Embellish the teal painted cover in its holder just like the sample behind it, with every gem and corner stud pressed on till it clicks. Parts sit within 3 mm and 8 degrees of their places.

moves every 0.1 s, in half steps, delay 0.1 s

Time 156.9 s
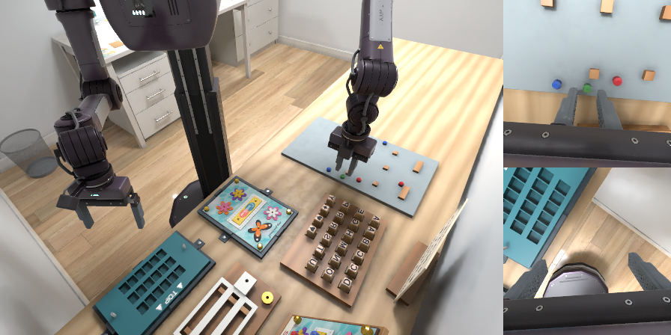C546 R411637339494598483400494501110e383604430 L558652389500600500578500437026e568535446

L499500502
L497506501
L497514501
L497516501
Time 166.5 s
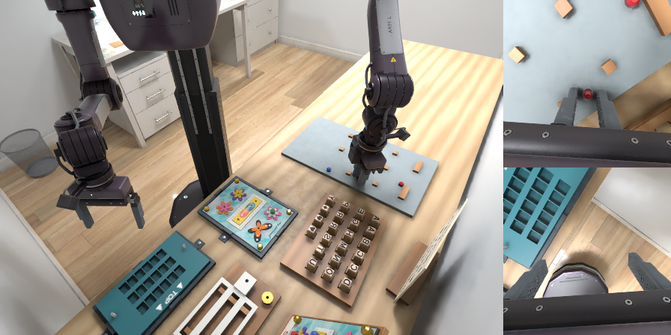C546 R411637339494598483400494501110e383604430 L569658385500600500511500401026e568538441

hold
hold
hold
hold
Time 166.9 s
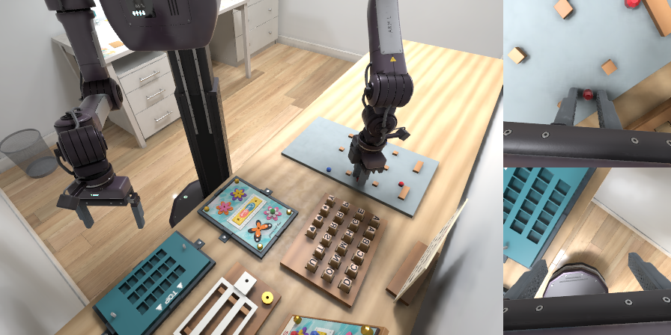C546 R411637339494598483400494501110e383604430 L569658385500600500511500401014e568538441

hold
hold
hold
L497478501
L491458500
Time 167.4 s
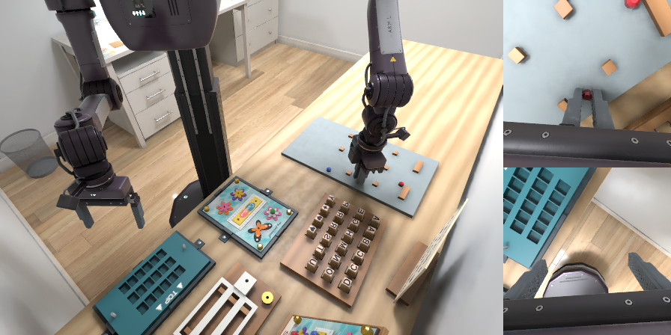C546 R411637338494598483400494501110e383604430 L569656385500600500511500401013e568538442

L467448499
L437448497
L407460493
L386478489
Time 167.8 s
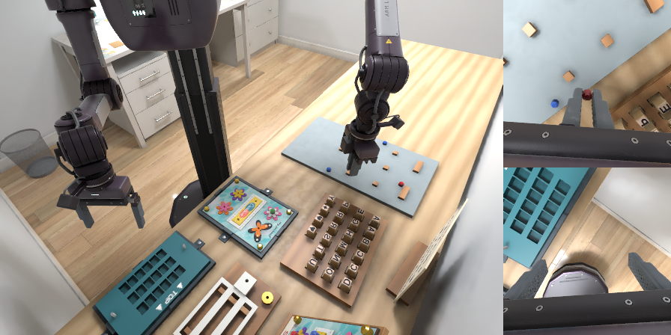C546 R411637339494598483400494501110e383604430 L556646384500600499511499401013e568535445

L380492488e494512450
L378498489e489512438
L378498488e485514432
L378498492
